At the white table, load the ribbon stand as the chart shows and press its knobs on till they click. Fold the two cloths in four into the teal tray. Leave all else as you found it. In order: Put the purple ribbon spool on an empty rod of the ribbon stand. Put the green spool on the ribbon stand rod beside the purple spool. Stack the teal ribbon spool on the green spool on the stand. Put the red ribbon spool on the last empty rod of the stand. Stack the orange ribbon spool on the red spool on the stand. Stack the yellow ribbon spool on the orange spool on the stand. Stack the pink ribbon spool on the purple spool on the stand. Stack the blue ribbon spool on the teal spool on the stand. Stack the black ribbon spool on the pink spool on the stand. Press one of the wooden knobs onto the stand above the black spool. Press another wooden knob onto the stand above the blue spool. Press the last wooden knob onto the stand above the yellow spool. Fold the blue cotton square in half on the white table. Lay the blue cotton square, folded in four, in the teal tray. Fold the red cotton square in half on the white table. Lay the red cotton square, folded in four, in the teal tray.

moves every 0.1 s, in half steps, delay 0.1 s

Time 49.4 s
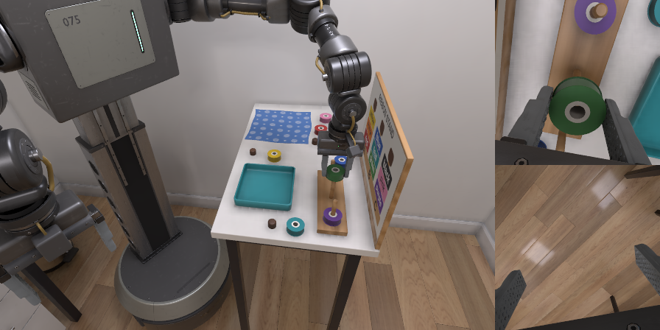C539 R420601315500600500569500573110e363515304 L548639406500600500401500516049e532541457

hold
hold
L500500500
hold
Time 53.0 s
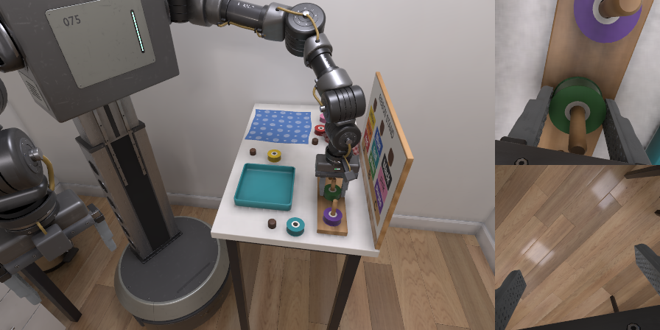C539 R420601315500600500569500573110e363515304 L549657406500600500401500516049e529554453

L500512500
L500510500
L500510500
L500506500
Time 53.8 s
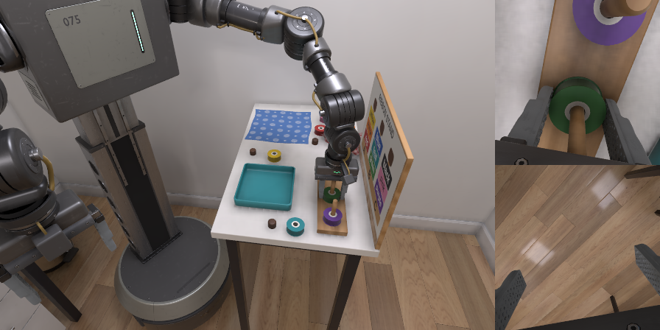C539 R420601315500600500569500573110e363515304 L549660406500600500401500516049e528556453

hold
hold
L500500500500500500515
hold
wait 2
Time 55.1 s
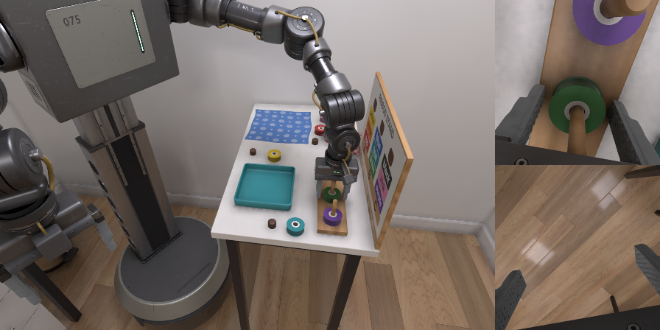C539 R420601315500600500569500573110e363515304 L549659406500600500401500516064e529555453

L500442500
L500424500
L496414500
L481422490500502502500
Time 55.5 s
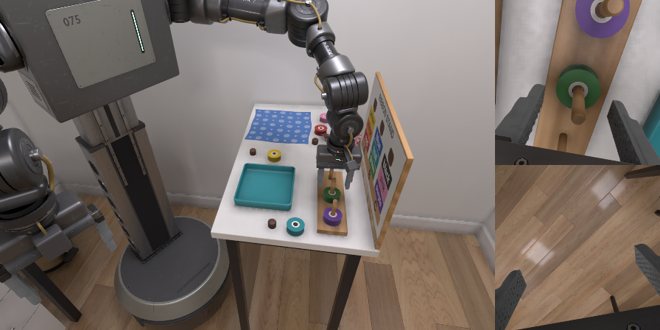C539 R420601315500600500569500573110e363515304 L549647406501600500401501516064e531547456

L463440475
L442470461500502500500
L430498449500504500500
L424514446
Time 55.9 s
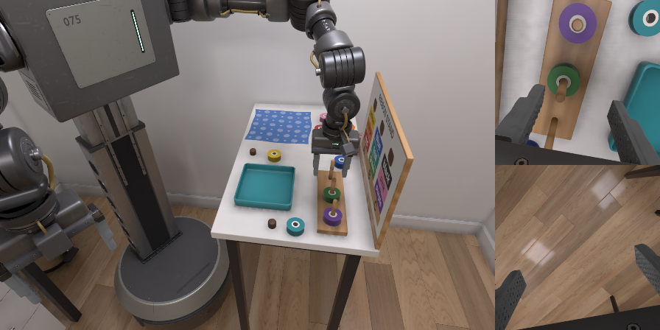C539 R420601315500600500569500573110e363515304 L542634401500600499402500517064e532539456

L426522444500502502500
L434536447500502502500
L444552449500502500500
L457566456
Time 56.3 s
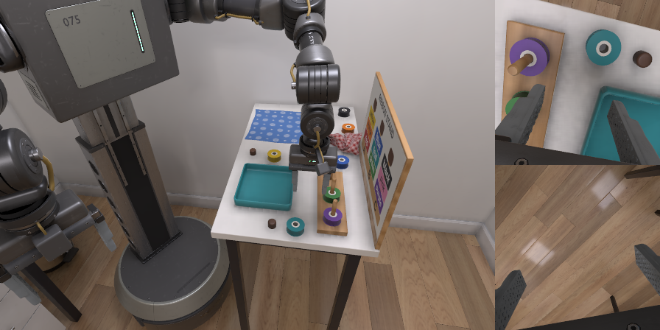C539 R420601315500600500569500573110e363515304 L526639389499600500402500519064e526543445

L466574464
L481574477
L493564491
L500550500
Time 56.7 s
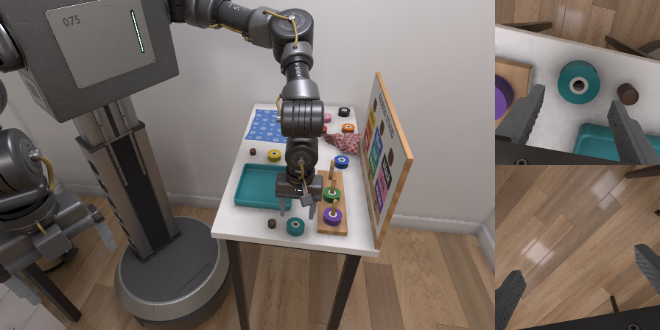C539 R420601315500600500569500573110e363515304 L519653382500600500402500520064e518554435

L502538502
L500526502
L500518498
L500514498
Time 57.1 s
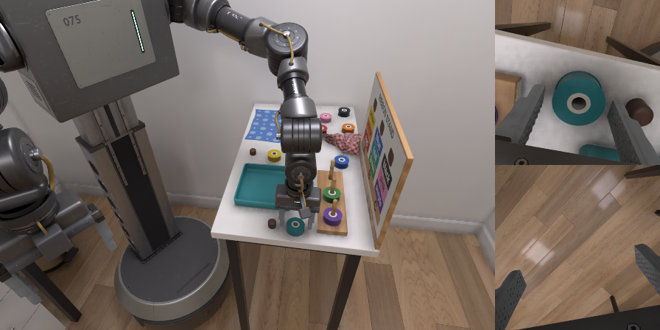C539 R420601315500600500569500573110e363515304 L519662382500600500402500520064e516560434

L500510500
L500504502
hold
hold
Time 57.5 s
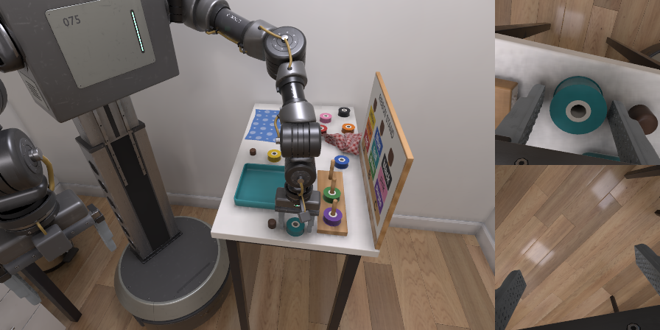C539 R420601315500600500569500573110e363515304 L519664382500600500402500520064e515562433

hold
L500500500500500500496
hold
hold
L500500500500500500496
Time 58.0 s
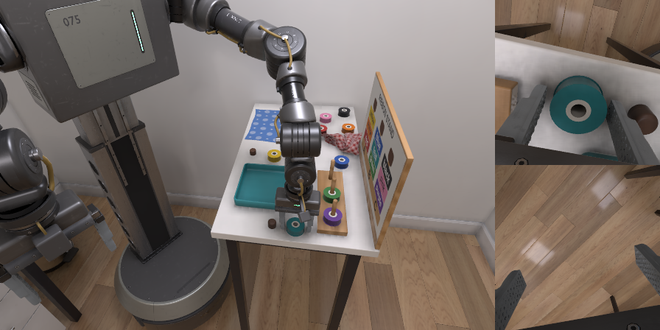C539 R420601315500600500569500573110e363515304 L519664382500600500402500520060e515562433

hold
L500500500500500500496
hold
L500500500500500500496
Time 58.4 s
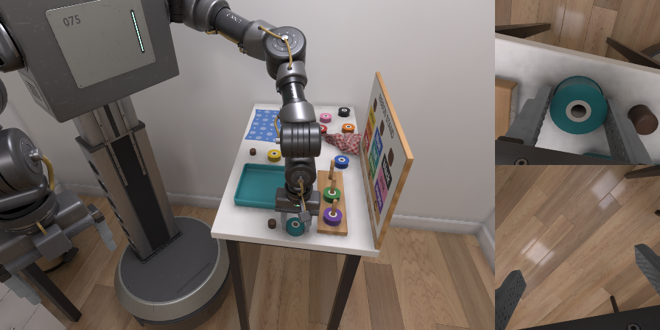C539 R420601315500600500569500573110e363515304 L519665382500600500402500520052e515562433

hold
L500500502500500500496
hold
hold
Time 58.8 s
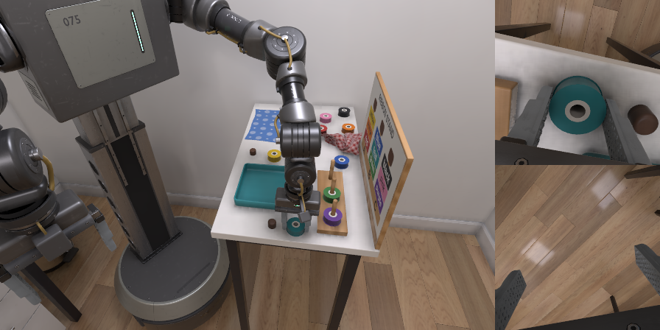C539 R420601315500600500569500573110e363515304 L519665382500600500402500520049e515562433

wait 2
L500486500
L500470500
L502452500
L501440504
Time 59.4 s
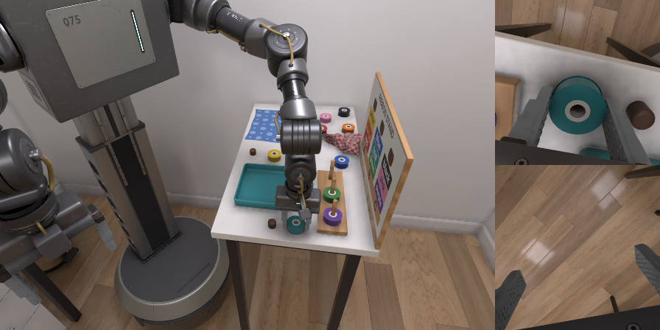C539 R420601315500600500569500573110e363515304 L519662382500600500402500520049e516560434

L514428516
L527422530
L537420541
L543428546
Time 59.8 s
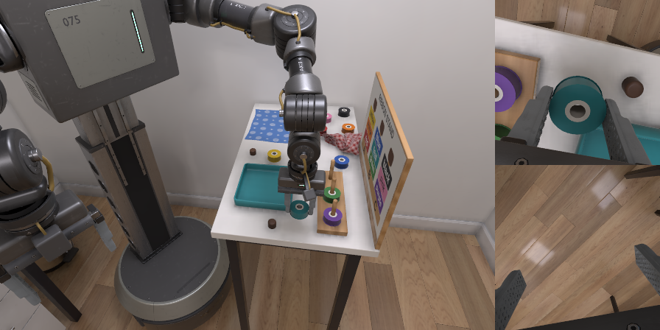C539 R420601315500600500569500573110e363515304 L522647385500600499402500520049e522550439

L556448549
L568470553502500500500
L576486556
L578492556
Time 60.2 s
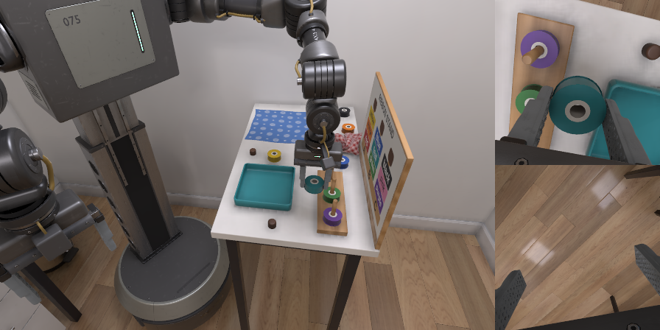C539 R420601315500600500569500573110e363515304 L533636395500600500402500520049e529541450

L566500549
L550510536
L528522520
L509526507
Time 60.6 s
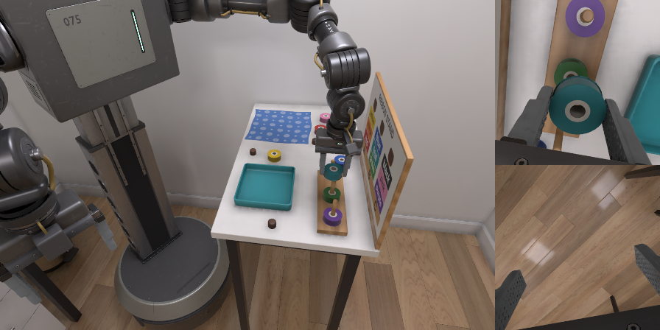C539 R420601315500600500569500573110e363515304 L547636405499600500402500520049e532541458

L502518500
hold
hold
hold
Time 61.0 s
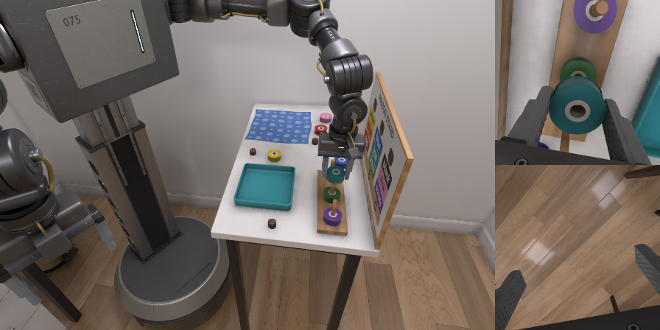C539 R420601315500600500569500573110e363515304 L549640406500600500402500520049e532543458

hold
hold
L500504500
L500508500
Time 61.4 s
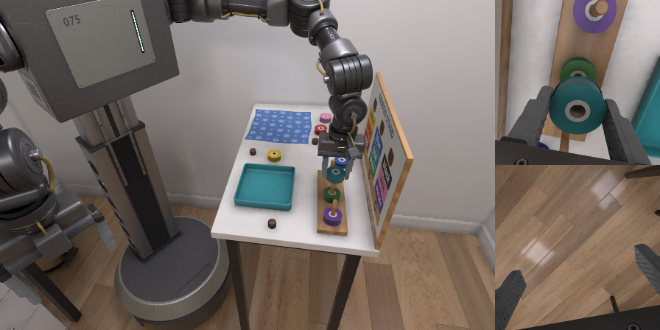C539 R420601315500600500569500573110e363515304 L549640406500600500402500520049e532543458

L498510500
L500510500
L500512500
L500512500
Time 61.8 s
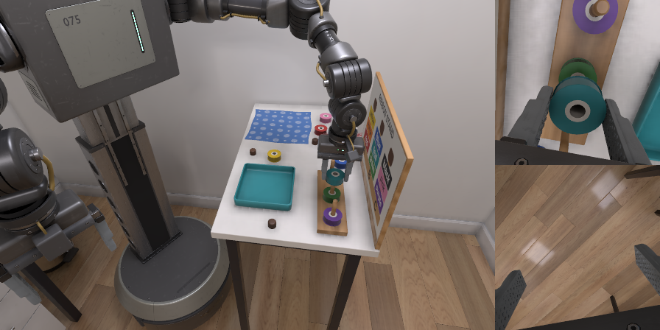C539 R420601315500600500569500573110e363515304 L549642406500600500402500520049e532544457

L500510500
L500510502
L500510500
L500512500
